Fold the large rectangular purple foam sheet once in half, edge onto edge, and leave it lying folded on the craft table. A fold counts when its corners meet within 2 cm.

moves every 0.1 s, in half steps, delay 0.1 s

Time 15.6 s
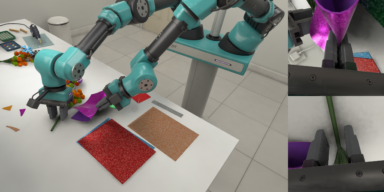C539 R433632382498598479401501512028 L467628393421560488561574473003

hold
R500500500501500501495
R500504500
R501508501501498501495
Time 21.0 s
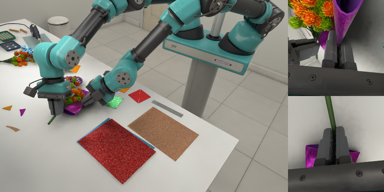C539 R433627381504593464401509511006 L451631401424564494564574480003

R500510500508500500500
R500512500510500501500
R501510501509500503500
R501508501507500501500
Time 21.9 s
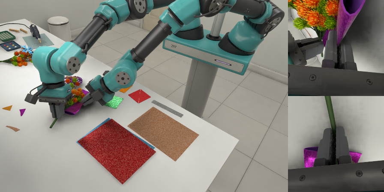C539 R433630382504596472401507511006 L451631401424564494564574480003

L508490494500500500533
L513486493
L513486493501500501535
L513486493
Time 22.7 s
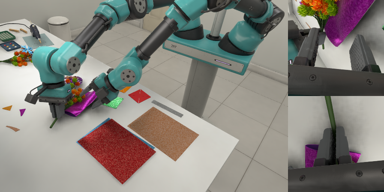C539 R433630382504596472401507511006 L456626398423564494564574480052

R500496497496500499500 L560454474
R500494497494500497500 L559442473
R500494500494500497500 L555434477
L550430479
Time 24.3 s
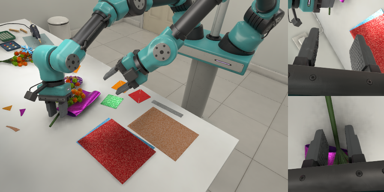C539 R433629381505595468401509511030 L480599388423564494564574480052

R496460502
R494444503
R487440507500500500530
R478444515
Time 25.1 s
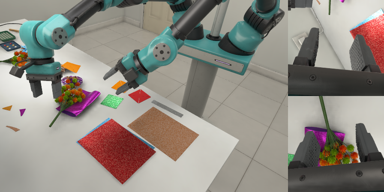C539 R425612386505595468401509511060 L480599388423564494564575480052

hold
R500502500
hold
hold
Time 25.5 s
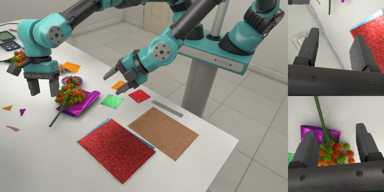C539 R424612387505595468401509511060 L480599388423564494564574480052

hold
hold
hold
hold
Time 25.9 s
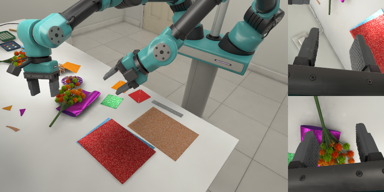C539 R424612387505595468401509511060 L480599388423564494564574480052

hold
hold
hold
hold
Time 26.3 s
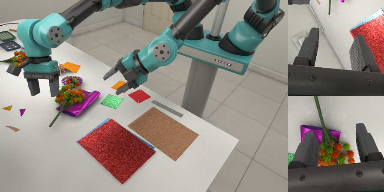C539 R424612387505595468401509511060 L480599388423564494564574480052

done
